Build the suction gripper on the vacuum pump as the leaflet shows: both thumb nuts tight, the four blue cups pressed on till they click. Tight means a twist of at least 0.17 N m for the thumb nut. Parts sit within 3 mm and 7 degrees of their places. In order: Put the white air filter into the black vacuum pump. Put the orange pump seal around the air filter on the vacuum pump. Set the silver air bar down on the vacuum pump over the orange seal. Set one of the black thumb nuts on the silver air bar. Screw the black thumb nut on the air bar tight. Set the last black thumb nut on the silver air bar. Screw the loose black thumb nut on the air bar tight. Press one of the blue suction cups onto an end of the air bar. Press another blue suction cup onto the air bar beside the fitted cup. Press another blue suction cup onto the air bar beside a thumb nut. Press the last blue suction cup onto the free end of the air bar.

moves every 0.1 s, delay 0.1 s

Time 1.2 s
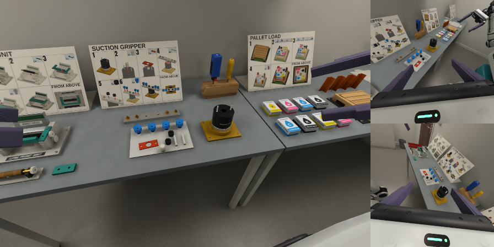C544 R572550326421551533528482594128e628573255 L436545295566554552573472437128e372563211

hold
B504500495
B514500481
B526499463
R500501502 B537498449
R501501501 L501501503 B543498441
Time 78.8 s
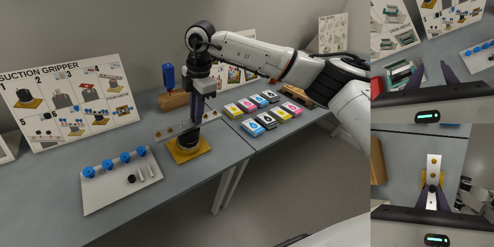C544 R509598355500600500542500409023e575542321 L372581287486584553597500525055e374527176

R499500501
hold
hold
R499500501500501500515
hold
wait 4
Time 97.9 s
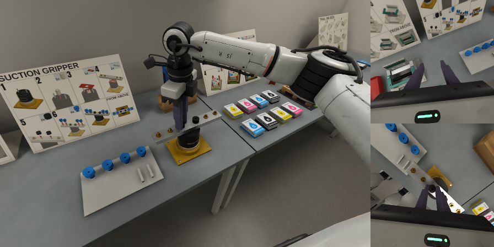C544 R497597348500600499551500586022e566540322 L372582286486584553597500525055e374527176

R499500499500554500500
R499500499499555500500
R499501499499555500500
R499501499500554500500
R499501499500554500500
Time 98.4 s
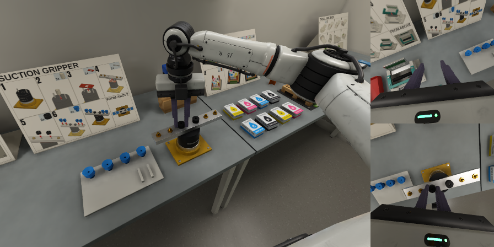C544 R497597348500600499600500499022e567539322 L372581287486584553597500525055e374527176

R499501499499554500500
R499501499499554500500
R499501499499555500500
R499501499499555500500
R499501499499551500500e500497501
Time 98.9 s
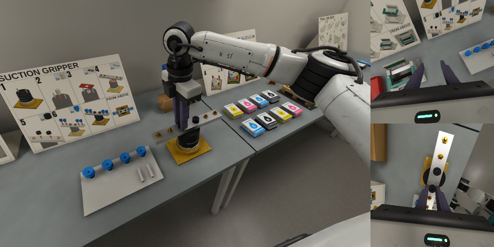C544 R497597348500600500549500413022e567540322 L372581287486584553597500525055e374527176

R499501499499531500500
R499501499499510500500
hold
hold
R500500500500500500500
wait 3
R500500500500500500510
R500500500500500500508
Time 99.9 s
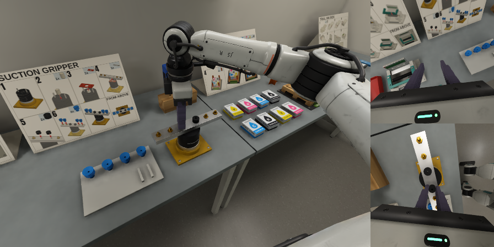C544 R497597348500600500513500401022e567539322 L372581287486584553597500525055e374527176

hold
hold
R500500500500491500500
R499500499499470500500
R499501499500452501500
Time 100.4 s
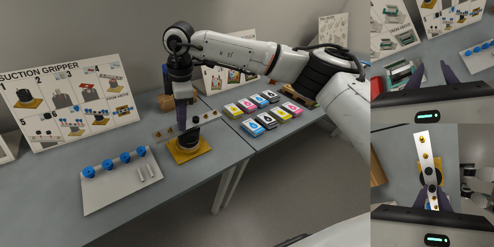C544 R497597348500600500524500403030e567539322 L372581287486584553597500525055e374527176

R499501500500446501500
R500500500500446500500
R500499500501446500500
R500500500501445501500
R500500500500445501500
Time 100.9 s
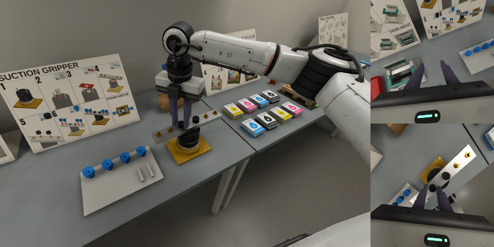C544 R497597348500600499596500471030e567539322 L372581287486584553597500525055e374527176

R500500500500446500500
R500500500501446500500
R500500500501445500500
R500500500500445500500
R500500500500446500500
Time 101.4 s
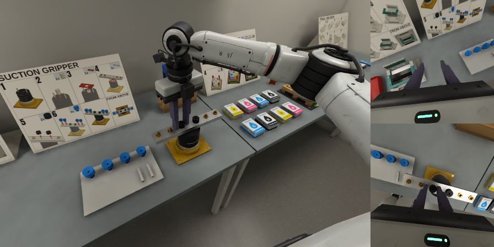C544 R496597348500600499573500568030e567539322 L372581287486584553597500525055e374527176

R500500500500446501500
R500500500500446501500
R500500500500446500500
R500500500500445500500
R500500500500445500500
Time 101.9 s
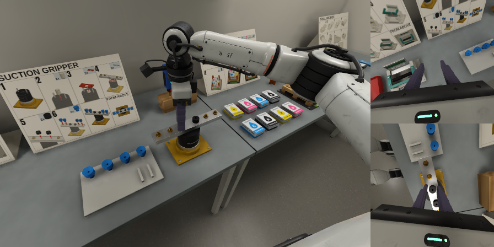C544 R496597348500600499478501598030e567539322 L372581287486584553597500525055e374527176

R500500500500446501500
R500500500500446501500
R500500500501446500500
R500500500501445500500
R500500500500445500500
